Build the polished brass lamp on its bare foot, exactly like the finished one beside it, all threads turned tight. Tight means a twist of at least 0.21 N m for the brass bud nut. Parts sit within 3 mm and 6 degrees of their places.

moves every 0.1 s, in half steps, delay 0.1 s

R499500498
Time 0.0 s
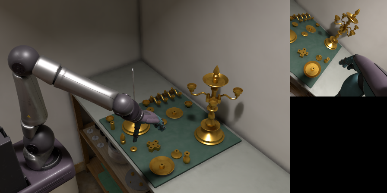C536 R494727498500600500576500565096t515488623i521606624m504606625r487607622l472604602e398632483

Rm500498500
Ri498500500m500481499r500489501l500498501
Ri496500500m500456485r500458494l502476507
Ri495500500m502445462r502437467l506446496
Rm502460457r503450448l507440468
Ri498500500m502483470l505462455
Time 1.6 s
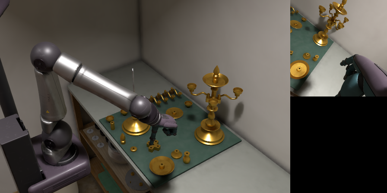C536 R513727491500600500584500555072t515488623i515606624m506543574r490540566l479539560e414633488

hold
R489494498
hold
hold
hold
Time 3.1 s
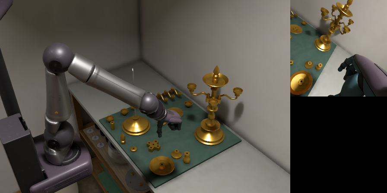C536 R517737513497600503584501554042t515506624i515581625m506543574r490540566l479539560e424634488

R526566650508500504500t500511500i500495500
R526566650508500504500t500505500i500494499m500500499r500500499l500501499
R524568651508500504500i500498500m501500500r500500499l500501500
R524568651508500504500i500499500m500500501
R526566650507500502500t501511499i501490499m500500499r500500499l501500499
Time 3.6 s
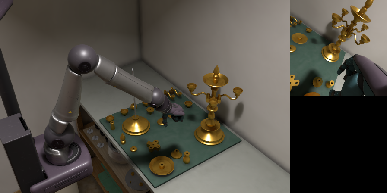C536 R523750542494599508584501554027t515516624i515574625m506543574r490540566l478539559e442639494

R526566650507500502500t500503500i500501500m499500500r500500501l501500500
R526566650507500502500t500507499i500495499m500500499r500500499l500500499
R524568651508500504500t499497501i499506501m500500501r500500501l500500501
R526568650508502504500
R525568648508502504500
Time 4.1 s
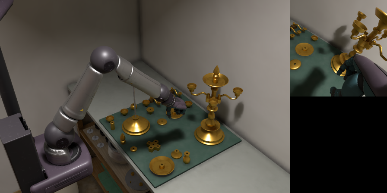C536 R528764572491599513584501554021t515521624i515572625m506543574r490540566l479539559e457650511

R525566648508500504500
R525566648510500503500
R525566648
R527566647509500501500
R526568646507500502500
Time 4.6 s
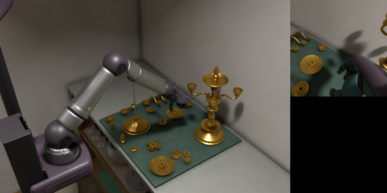C536 R533777602488598517584501554025t515519625i515575626m506543574r490540566l479539560e464667533

R524570638508500504500
R515578620
R507584597505500502500
R500580566
R496568537504502499500
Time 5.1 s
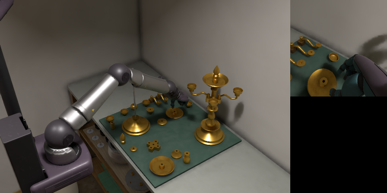C536 R536793628486597521584501554025t515519625i515575626m506543574r490540566l479539560e465692552

R497542516
hold
R500506500
hold
hold
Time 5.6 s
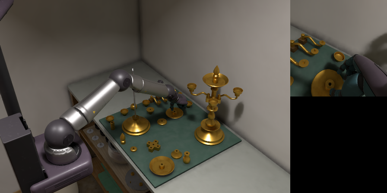C536 R536800631486597522584500554025t515519625i515575626m506543574r490540566l479539560e465701555

hold
hold
hold
R498496494
R499496492
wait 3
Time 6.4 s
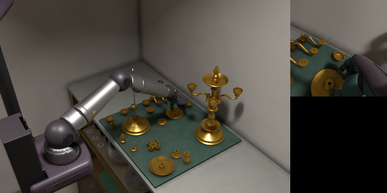C536 R536800631486597522584500554025t515519625i515575626m506543574r490540566l479539560e465701555

hold
R494510502
R491524503
R487538507
R489540506
R491536505
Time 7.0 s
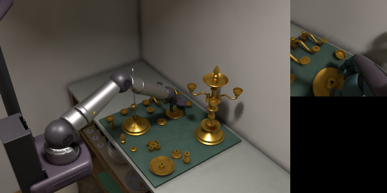C536 R535804632486597522584500554025t515519625i515575626m506543574r490540566l479539560e465703555

R493528505
R496518501
hold
hold
hold
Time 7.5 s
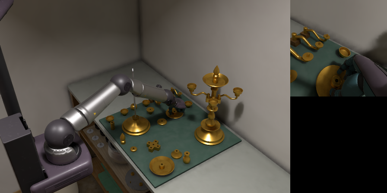C536 R534808633486597522584500554025t515519625i515575626m506543574r490540566l479539560e465708556

Rt500508500i500494500
hold
Ri500494500
Rt500507500i500494500
Ri500494500
Rt500501499i500494499
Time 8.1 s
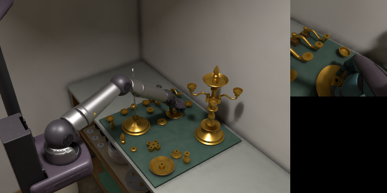C536 R534809633486597522584500554014t515526625i515568626m506543574r490540566l479539560e465708556

R499500498t500506498
Rt500513496i501489496m500500498r500500498l500500498
Rt501520494i502483494m500500497r500500497
Rt502521494i503482494m500500497r500500497l501500497
Rm500500497r500500497
Rm500500497r500500497l501501498
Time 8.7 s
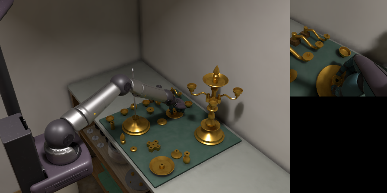C536 R534809633486597522584500554011t515528624i515565625m506544572r490540564l479539558e465708556

Rm500500497r500500497l500500498
Rm500500497r500500497l500500498
hold
Rm500500497r500501497l500501498
hold
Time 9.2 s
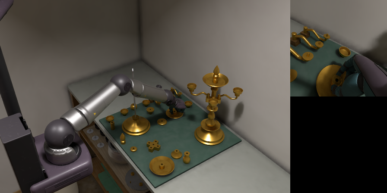C536 R534809633486597522584500554011t515529624i515565625m506544567r491540559l479540554e465708556

Rt501512497i501489497m500500497l500501498
R499494498t501509498i501492498r499501498l500501498
R499488498m500501498
R499474496r499501499e495486504
R497454497500496500500t501511498i501491498r500502500e492470501
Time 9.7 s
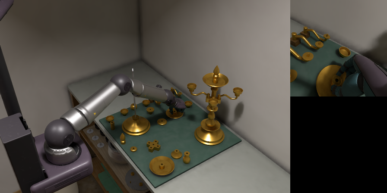C536 R534808633486597522584500554012t515528625i515565625m506544563r490541556l478542551e465708556

R489428493500490500500t501513497i501489497
R479402488500482500500t501514496i502486496
R464378481500470500500t502515495i503484495
R451362475500460500500t502517495i503482495
R440352475501450502500t501519494i503481493
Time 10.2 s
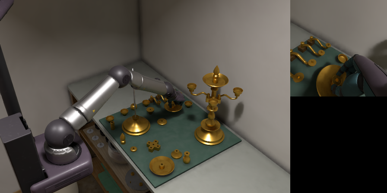C536 R531793631484597520578500562011t516529624i515565625m506545563r490543556l478542551e465695553

R435348472501446502500r500500499
R436344474501444502500
R436344474500444500500i503482494
R436342476500446500500
R437342478500448500500
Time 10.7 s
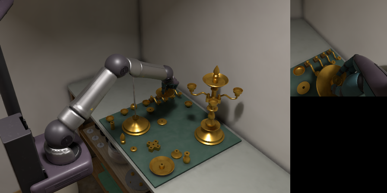C536 R518764627478597513552500586011t515529624i515565625m506545563r490543556l478542551e465673539

R439340479501448502500e471442461
R442340480501450502500
R445340482501452502500
R443340482501454502500
R436344476498458501500
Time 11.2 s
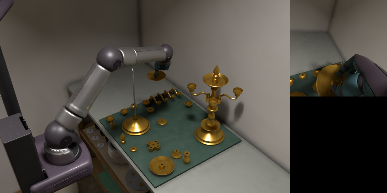C536 R507733623475597506521499598011t515529624i515565625m506545563r490543556l478542551e459660530

R427350469498462501500
R414368456498468501500
R404390445501476502500
R401418437
R407446435501492502500
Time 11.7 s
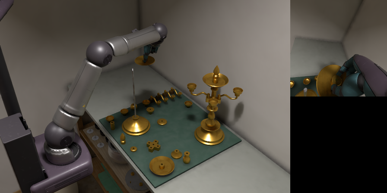C536 R491708616475597500498500600011t515529624i515565625m506545563r490543556l478542551e452651523

R423476445
R442504455
R462524471
R479532482
R490524491
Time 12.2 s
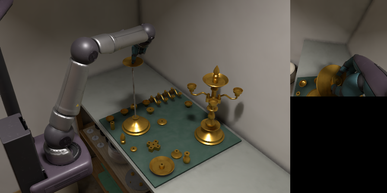C536 R478706607474597499496499600011t515529624i515565625m506545563r490543556l478542551e441642513

hold
R498504494
hold
hold
hold
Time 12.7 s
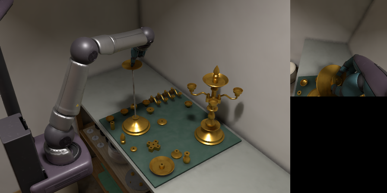C536 R478709607474597499496500600011t515529624i515565625m506545563r490543556l478542551e441641513

R501504496501500502500
R502514493503500503500
R502520493
R502518495
R501516496
R499514496
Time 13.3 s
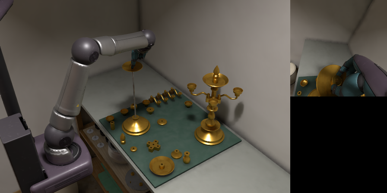C536 R478712606473596500496498600011t515529624i515565625m506545563r490543556l478542551e442642513

hold
hold
hold
hold
R501512496
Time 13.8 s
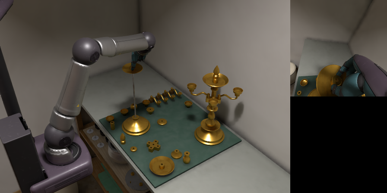C536 R478714606473596500496498600011t515529624i515565625m506545563r490543556l478542551e442642513

R501528496
R501548496
R499560496
R499582496
R499602496e531522521
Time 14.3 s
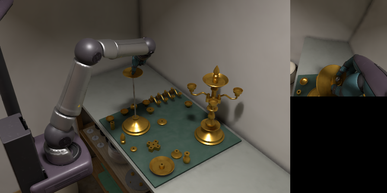C536 R478721606473596500496498600011t515529624i515565625m506545563r490543556l478542551e444643514

R501618496e539528526
R499628496
R499632496
R499632496502500499500
R499632496
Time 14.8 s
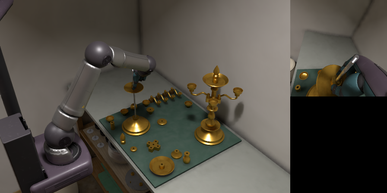C536 R478746607472596500496498600011t515529624i515565625m506545563r490543556l478542551e452648518

R498632494
R499632496
R499632496
R499628496e561578529
R499618496
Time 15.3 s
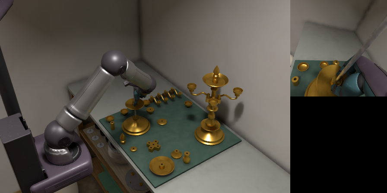C536 R478772606473596501495498600011t515529624i515565625m506545563r490543556l478542551e465661523

R501594496
R501570496
R501546496
R499532496
R499518496
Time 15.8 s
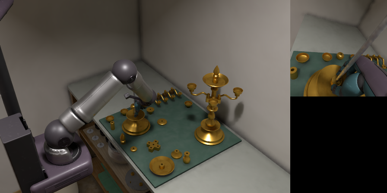C536 R478790606473596501495498600011t515529624i515565625m506545563r490543556l478542551e474674527

hold
hold
hold
R499500496t500509498i502490498
Rt500499500i500499500
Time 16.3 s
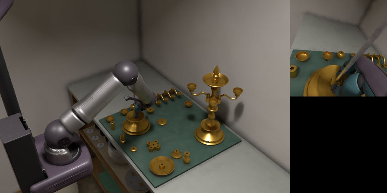C536 R478791606473596501496498600011t515529624i515565625m506545563r490543556l478542551e475675527

Rt500498500i500502500
Rt500496500i500504500
Rt500493500i500506500m500500502r500499502l500499501
Rt499492500m500500506r500497503l501497503
Rt499492500i500502500r500498506l501498505
Rt499493500m500500506r500499504l500499503
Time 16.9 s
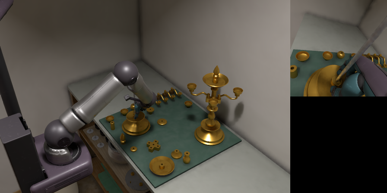C536 R478791606473596501496498600019t516524624i515572626m506544567r490541558l479539553e475675527

Rm500499505l500500502
Rm500500502r500500502l500501503
R508494497t499496501m500500502
R518484498m500500502r500500502l500500502
R536470500r500500502l500500501
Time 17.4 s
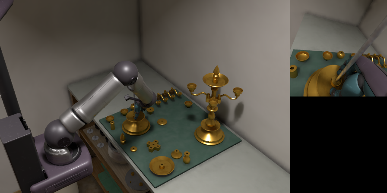C536 R478791606473596501496498600024t515519624i515572626m506544572r490540563l478540558e475675527

R553454500t500502500r500500502
R558448501t500504500r500500502l501500501
R553452500
R538464499
hold
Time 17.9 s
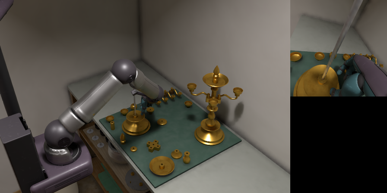C536 R488783607473596501496498600022t515521625i515572626m507544574r490540566l479540559e473672526

hold
hold
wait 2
R499496498
Re492506503
Re487510500
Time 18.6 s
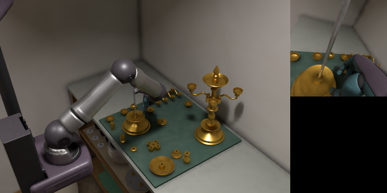C536 R490781607473596501496498600022t515521625i515572626m507544574r490540566l479540559e473672526

Re482516498
Re482518496
Re481520494
Re481522494
Re481522494
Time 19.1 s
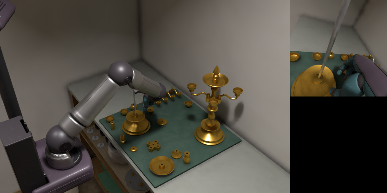C536 R490781607473596501496498600022t515521625i515572626m507544574r490540566l479540559e470674526

R499500496e483522495
Re488518496
hold
hold
hold
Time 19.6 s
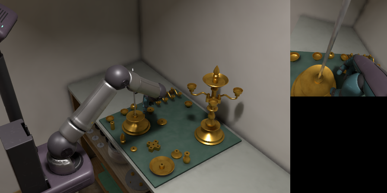C536 R490781607473596501496498600022t515521625i515572626m507544574r490540566l479540559e466677524

hold
R513500483500498500500t500498500i500501500
R531498461
R557498433500496500500
R577496407498494501500
R592496389498492501500
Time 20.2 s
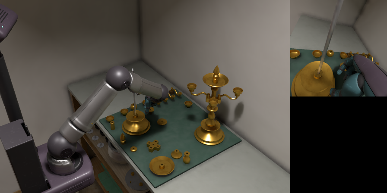C536 R494781603473596501495498600024t515520625i515573626m506544574r490540566l479540559e468678522

R602496376498490501500
R607496371500490500500
R610496367498490501500e540532452
R610496367498490501500e541538456
R611496369498490501500e543546459
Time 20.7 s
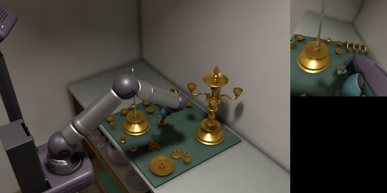C536 R513781580473596498489498599024t515519625i515573626m506544574r490540566l479540559e475681511

R609496370498490501500
R608496368498490501500
R605498371498492501500
R598504376498492501500
R576524397498492501500
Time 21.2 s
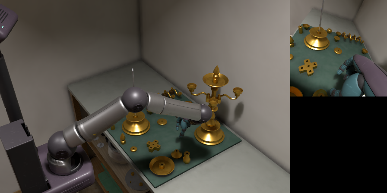C536 R535780554473596496482499598024t515519625i515573626m506544574r490540566l479540559e484691503

R551544416
R524556447
R504556469499498498500
R495540487
hold
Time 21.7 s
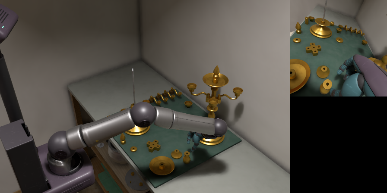C536 R546788539472596494478500598024t515519625i515573626m506544574r490540566l479540559e491704497

hold
hold
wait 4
R496498501
R495498504
hold
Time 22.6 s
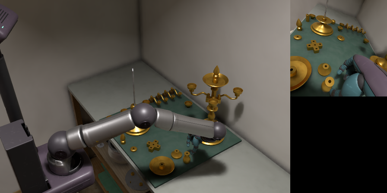C536 R545790538473596494478500598024t515519625i515573626m506544574r490540566l479540559e491704497

R496498501
hold
hold
R494514496
R489528493
R485542493
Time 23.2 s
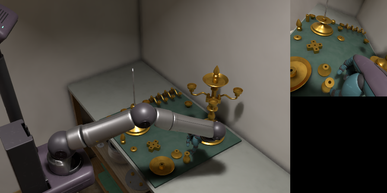C536 R545791538473596494478500598024t515519625i515573626m506544574r490540566l479540559e491704497

R483544493
R485540495
R488532496
hold
hold
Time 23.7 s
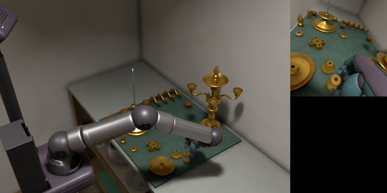C536 R543799537473596494478500598024t515519625i515573626m506544574r490540566l479540559e492706496

hold
hold
Rt500506500i500494500
hold
Rt500506500i500494500
Rt500505500i500494500
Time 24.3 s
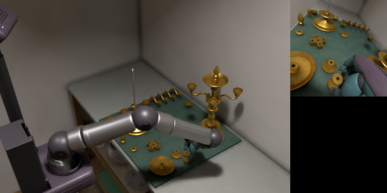C536 R542800537473596494478500598017t515524625i515569626m507544574r490540566l479540559e492707496

Rt500505500i500494500
Rt500505500i500494500
Rt500505500
Rt500501499
R497500499t500506498i501492498
